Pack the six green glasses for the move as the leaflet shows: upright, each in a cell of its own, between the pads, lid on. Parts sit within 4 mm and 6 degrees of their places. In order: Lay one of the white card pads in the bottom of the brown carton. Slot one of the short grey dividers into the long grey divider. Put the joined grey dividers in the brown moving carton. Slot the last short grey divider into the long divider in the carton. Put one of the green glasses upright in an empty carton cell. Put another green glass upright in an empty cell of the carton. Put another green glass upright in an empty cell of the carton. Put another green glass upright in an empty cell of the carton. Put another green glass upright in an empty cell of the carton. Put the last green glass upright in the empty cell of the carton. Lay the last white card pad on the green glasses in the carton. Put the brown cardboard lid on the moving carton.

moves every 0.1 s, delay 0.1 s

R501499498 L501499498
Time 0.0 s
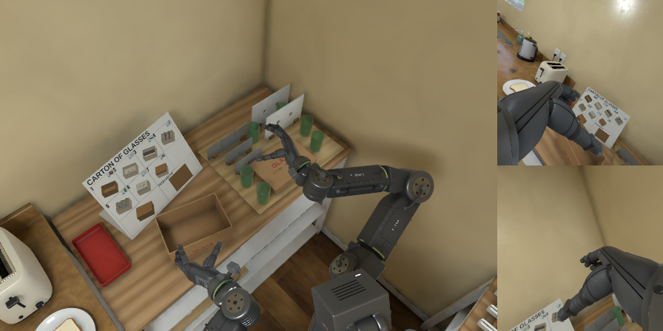C554 R514703424411528536521457588081t513490603i518589604m503589605r489590602l476588586e620720398 L473715350495533594600494507080t513510603i518411604m503411605r489410602l476412586e463717247

L501501499500500499500
L503506500501502494500
L506516503503506484500e495510496
L511526505505510471500e493517492
L518535506508513456500e491524489
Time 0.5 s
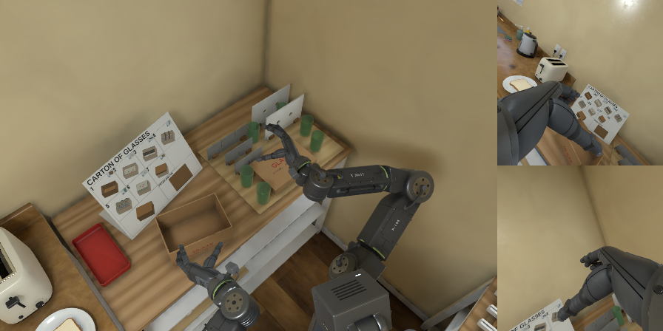C554 R514703424411528536521457588081t513490603i518589604m503589605r489590602l476588586e620720398 L474717350500533595599487505080t513510603i518411604m503410605r489410602l476412586e462718247

L526539505510514441500e489531486
L532536502513513427500e488539483
L534527498515511413500e489545479
L529513494516507400500e491550475
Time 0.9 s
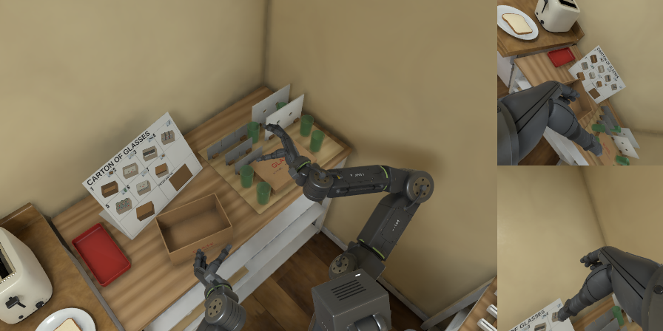C554 R514703424411528536521457588081t513490603i518589604m503589605r489590602l476588586e620720398 L482729353529513595573433487080t513510603i518411604m503410605r490410602l476412586e458728243

L515498489517502388500e495553472
L493487485516497380500e499555468
L465485481516492375500e504554468
L437492478516487374500
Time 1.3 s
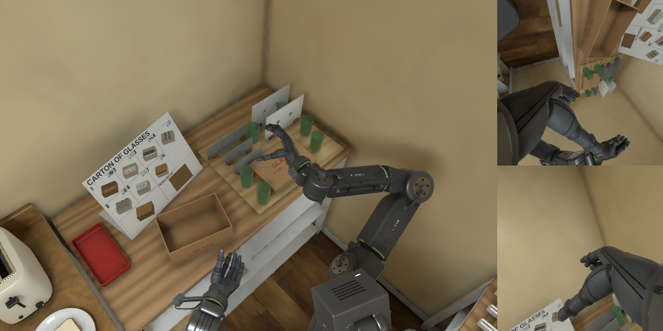C554 R514703424411528536521457588081t513490603i518589604m503589605r489590602l476588586e620720398 L489730351522467592479406472080t513510603i518411604m503410605r490410602l476412586e456744234

L413509473516483375500
L400532467517479380500
L398556460517474388500e518543469
L407576454516470399500e519533470
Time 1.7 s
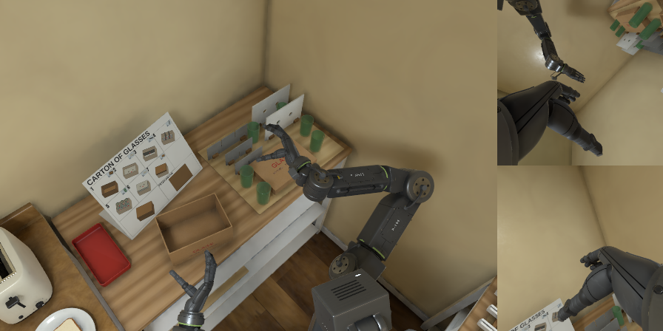C554 R514703424411528536521457588081t513490603i518589604m503589605r489590602l476588586e620720398 L461731343446480582417528451080t513510603i518411604m503410605r490410602l476412586e459760223

L423587450514468412500e518523473
L442587449511468426500
L460579453508471441500
L475564460505476456500
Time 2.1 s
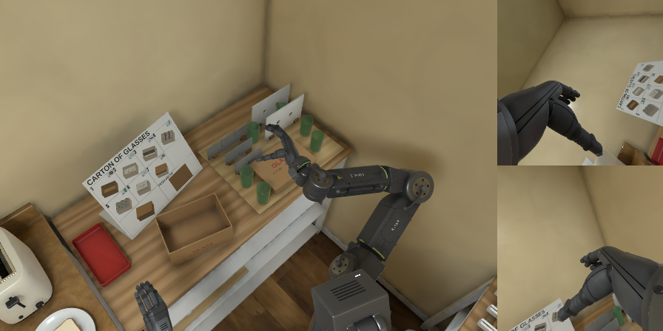C554 R514703424411528536521457588081t513490603i518589604m503589605r489590602l476588586e620720398 L432759327432542561505585447080t513510603i518411604m503410605r490410602l476412586e465770213

L486545471503483471500
L494525484501490484500
hold
hold
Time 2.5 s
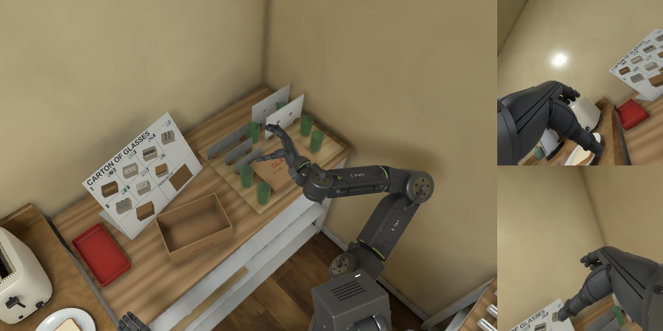C554 R514703424411528536521457588081t513490603i518589604m503589605r489590602l476588586e620720398 L426777316443566549549575456080t513510603i518411604m503410605r490410602l476412586e469773209

hold
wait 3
L501499498
hold
hold
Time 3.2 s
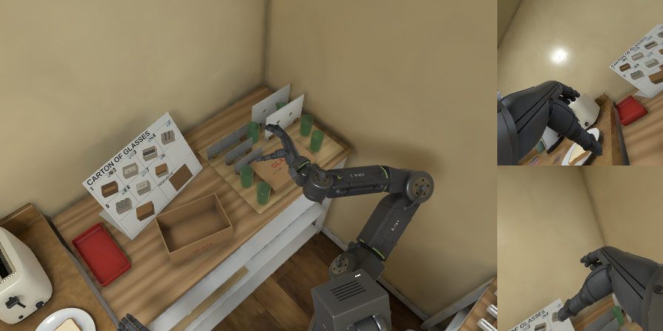C554 R514703424411528536521457588081t513490603i518589604m503589605r489590602l476588586e620720398 L425778316443567548551574457080t513510603i518411604m503410605r490410602l476412586e469773209

hold
L501499499
R500501501
R499506505501499498500e498509507
R495514512501498496500e494520515
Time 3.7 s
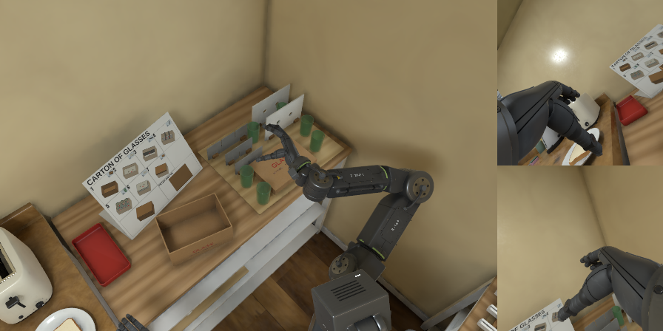C554 R514703424411528536521457588081t513490603i518589604m503589605r489590602l476588586e620720398 L426778316443567548551574457080t513510603i518411604m503410605r490410602l476412586e469773209

R489526518502496492500e489533524
R478539521504493488500e480545531
R464550518507489484500e468555536
R447558507511485481500e454562539
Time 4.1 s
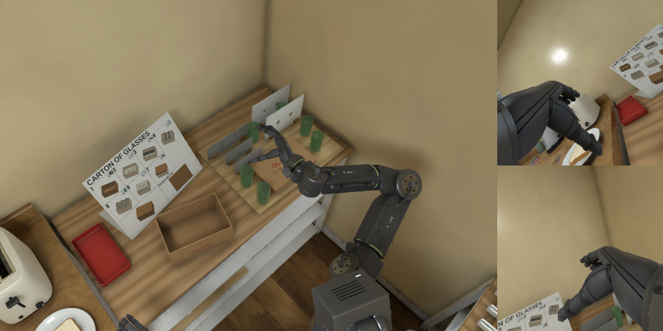C554 R511711429412535532514454587081t513490603i518589604m503589605r489590602l476588586e617729405 L426778315443567548551574457080t513510603i518411604m503410605r490410602l476412586e469773209

R431562489516480479500e440563536
R419561468522476478500e427557530 Le500500500
R412556447527474478500e419548522
R413547429532472480500e413537512
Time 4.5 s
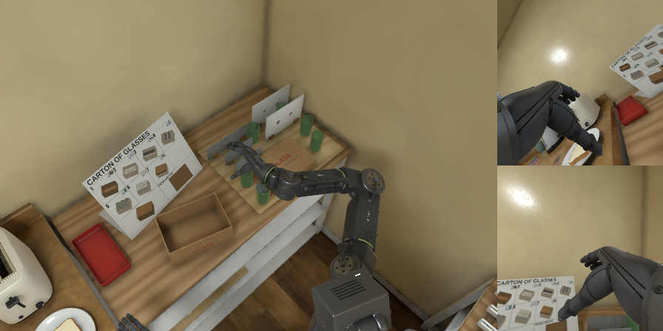C554 R486734427418553520479438576081t513490603i518589604m503590605r489590602l476588586e600750417 L426778316443567548551574457080t513510603i518411604m503410605r490410602l476412586e469773209

R420536417535473483500e416525505
R433528416534475488500e425515498
R449519424531478492500e438508494
R466512441524483495500e455504493
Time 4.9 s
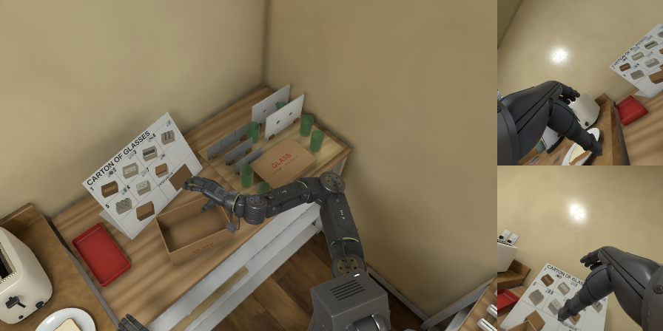C554 R459747401424562519447424537081t513490603i518589604m503590605r489590602l476588586e572760420 L425778316443567548551574457080t513510603i518411604m503410605r490410602l476412586e469773209

R481506462515489497500e471501494
R492502482507495499500
hold
R501500499
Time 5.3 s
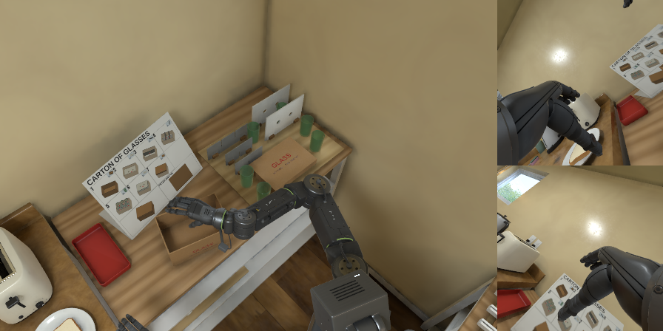C554 R452750389424562521441421516081t513490603i518589604m503590605r489590602l476588586e559761419 L425778315443567548551574457080t513510603i518411604m503410605r490410602l476412586e469772209

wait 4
R502499499
hold
R502499499
hold
hold
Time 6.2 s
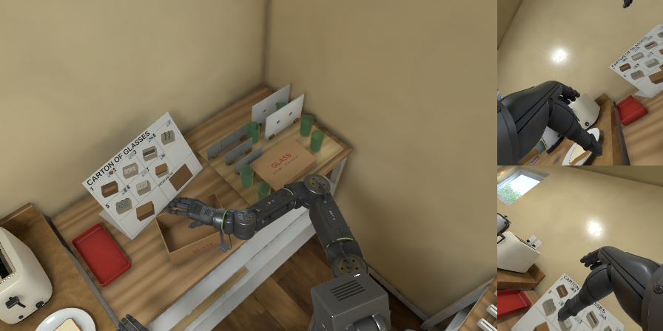C554 R452750389424562520441421516081t513490603i518589604m503590605r489590602l476588586e559761419 L425778315443567548551574457080t513510603i518411604m503410605r490410602l476412586e469772209

hold
Ri499500500m500492500r500497501
Ri497500500m500471494r500480500l501490505
Ri496500500m501453476r501451484l504464503
Ri496500500m502457464r502449462l506447484
Rm502476467r502466456l505456462
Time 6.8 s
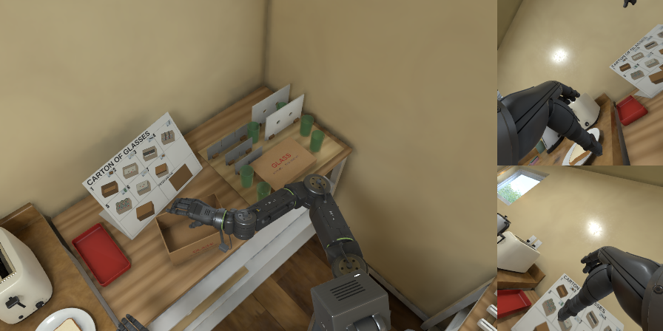C554 R452750389424562520441421516078t513490603i516589604m503571603r489578603l477583588e559761419 L425778315443567548551574457080t513510603i518411604m503410605r490410602l476412586e469772209

Rm501492481r501489470l502480464
Rr501499489l500498479
Rm500499495r500500498l500501492
R502498500m500500496r500500497
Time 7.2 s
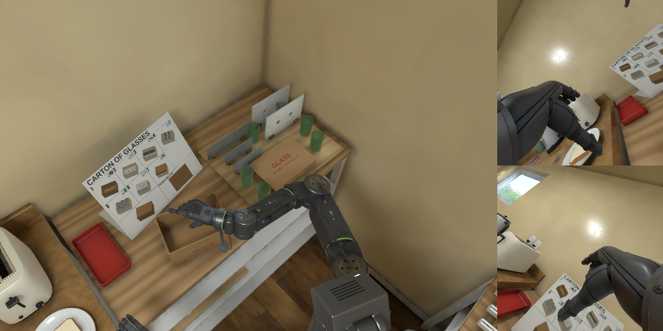C554 R452750389424562520441421516060t513489603i513588604m505537566r491533559l482533554e559761419 L425778315443567548551574457080t513510603i518411604m503410605r490410602l476412586e469772209

R502495500 L501496499
R501491499r500500498e500491500 L501491499e499492501
R501485499r500500499e499484500 L501484499e499485501
R501479499e499479500 L502478500e499479501
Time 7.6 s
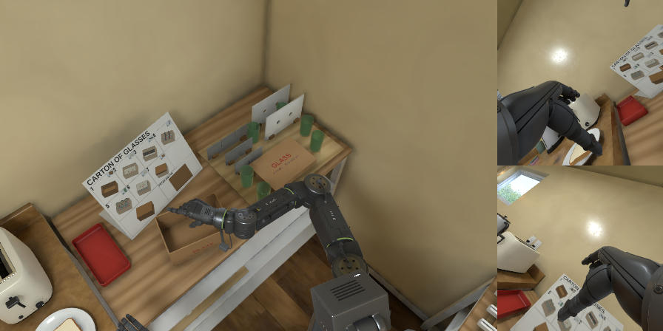C554 R452749389424562520441421516060t513489603i513588604m505537562r492533556l482533550e559760419 L425777315443567548551574457080t513510603i518411604m503410605r490410602l476412586e469772209

R502473499e499476500 L502473500e499476502
R501469500e498474500 L502470500e499473502
R501469500e498472500 L501469499e499472501
R501472500e499474500 L501473499e499474501
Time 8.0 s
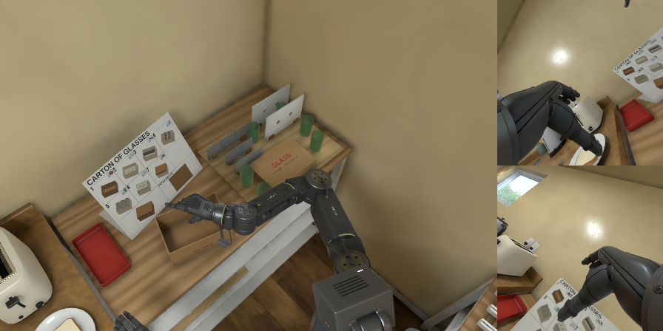C554 R452741389424562520441421516060t513489603i513588604m505537562r492533556l482533550e559752419 L426769316443567548551574457080t513510603i518411604m503410605r490410602l476412586e469764209

R501476499e499477500 L501476499e500477501
R501476499e499477500 L501476500e500477502
R501474499e499475500 L501474500e500475502
R501472499e499473500 L501472500e499473501
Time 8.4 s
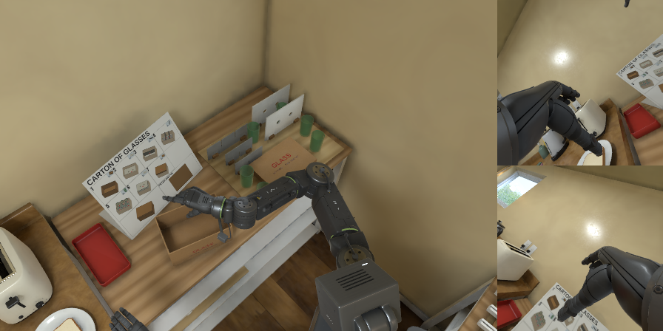C554 R452733389424562520441421516060t513489603i513588604m505537562r492533556l482533550e559744419 L426761315443567548551574457080t513510603i518411604m503410605r490410602l476412586e468755209

R502473499e499474500 L501473499e499474501
R502476499e499477500 L501476499e499477501
R501478500e500480500 L501478499e500479501
R501476500e499478500 L501476499e500478501
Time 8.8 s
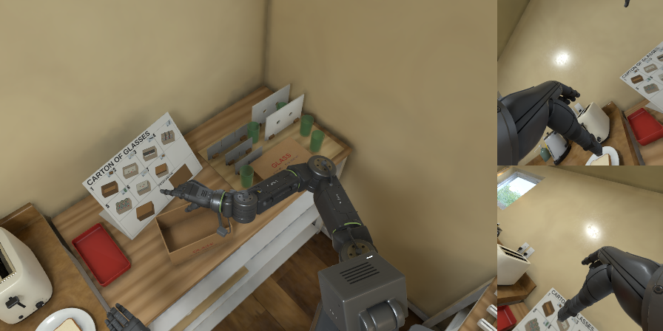C554 R452723389424562520441421516060t513489603i513588604m505537562r492533556l482533550e559735419 L426751315443567548551574457080t513510603i518411604m503410605r490410602l476412586e468747209

R501477500e499478500 L501477500e500477501
R501475499e499476500 L501475500e499476501
R501477499e499477500 L501477500e500477501
R501474499e499475500 L501474499e500475501
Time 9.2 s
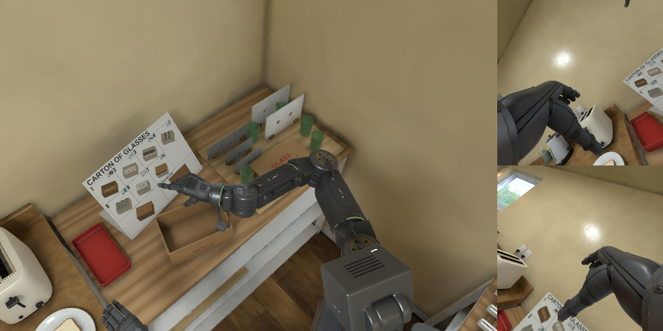C554 R452715389424562520441421516060t513489603i513588604m505537562r492533556l482533550e559728419 L426744316443567548551574457080t513510603i518411604m503410605r490410602l476412586e468739209

R501474499e499475500 L501474499e500475501
R502473499e499475500 L501474499e499475501
R502477499e500478500 L502478499e499478501
R501480500e500480500 L501480499e500480501
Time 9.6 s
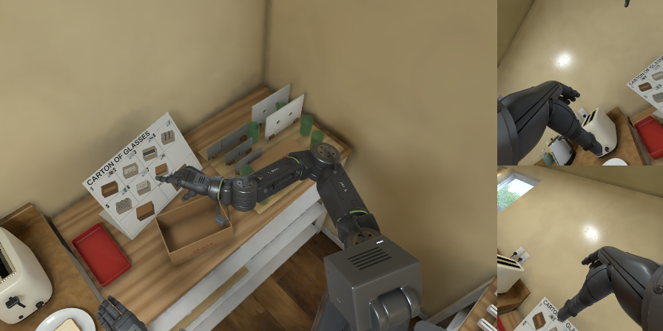C554 R452707389424562520441421516060t513489603i513588604m505537562r492533556l482533550e559719419 L425735315443567548551574457080t513510603i518411604m503410605r490410602l476412586e468730209

R501478500e499479500 L501478500e500479502
R501475500e499477500 L501475500e500476502
R501474499e499475500 L502474500e500474502
R502477499e500474500 L502476499e500475501
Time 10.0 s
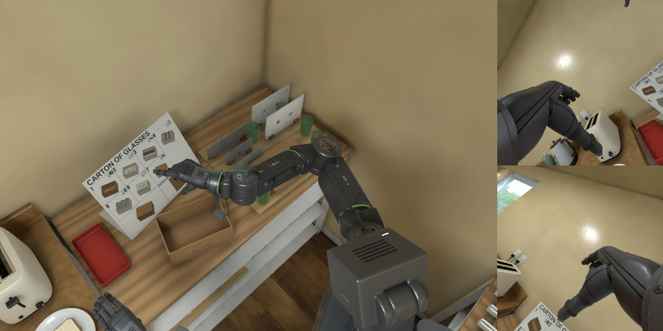C554 R452699389424562520441421516060t513489603i513588604m505537562r492533556l482533550e559712419 L425728316443567548551574457080t513510603i518411604m503410605r490410602l476412586e469723209

R502481499e500479500 L501481499e500479501
R502488499e500486500 L501488499e500486501
hold
R501497500
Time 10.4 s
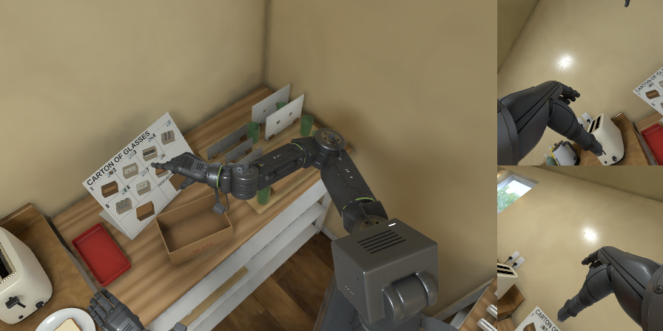C554 R452693389424562520441421516060t513489603i513588604m505537562r492533556l482533550e560704419 L426721315443567548551574457080t513510603i518411604m503410605r490410602l476412586e469716209

hold
R501498500
hold
hold
B501500499
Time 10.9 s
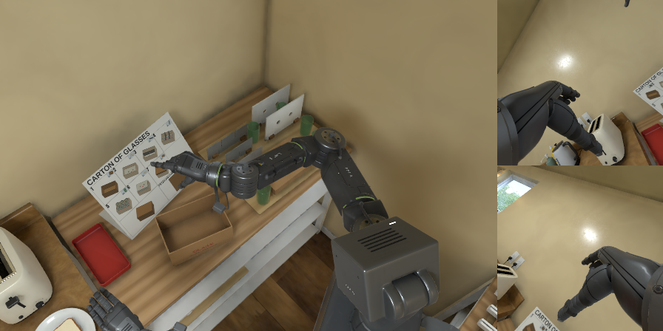C554 R452692389424562520441421516060t513489603i513588604m505537562r492533556l482533550e560704419 L426721315443567548551574457080t513510603i518411604m503410605r490410602l476412586e469715209

B504498493
B508495483
B514491472
B519488461
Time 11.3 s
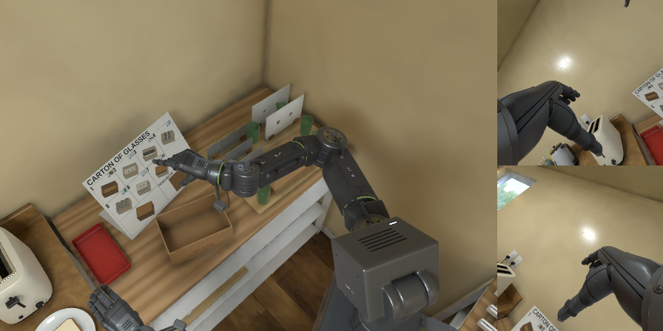C554 R453692390424561522441421517060t513489603i513588604m505537562r492533556l482533550e561704421 L425721318444567549551574456080t513510603i518411604m503410605r490410602l476412586e466715212

B524486452
B527483444
B531480437
B534478430
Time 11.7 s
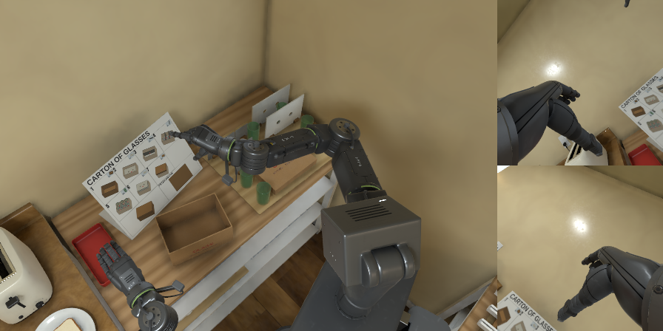C554 R462693417428562532444421526060t513489603i513588604m505537562r492533556l482533550e573704430 L424721349452567556544574449080t513510603i518411604m503410605r490410602l476412586e450715237

B537477425
B538475421
B539474419
B540474417
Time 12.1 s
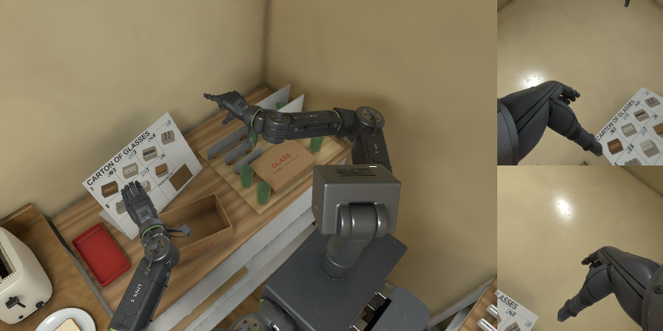C554 R483692452437562547451421537060t513489603i513588604m505537562r492533556l482533550e595704441 L431721394465567566532574441080t513510603i518411604m503410605r490410602l476412586e433715279

B540474418
B539474419
B537475423
B535477427
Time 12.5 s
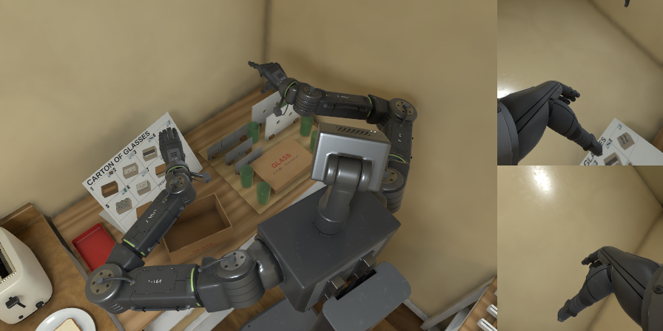C554 R515693486450562561461421548060t513489603i513588604m505537562r492533556l482533550e621703448 L451721442482567572517574435080t513510603i518411604m503410605r490410602l476412586e425715329

B533479433
B530482439
B526484447
B521487456
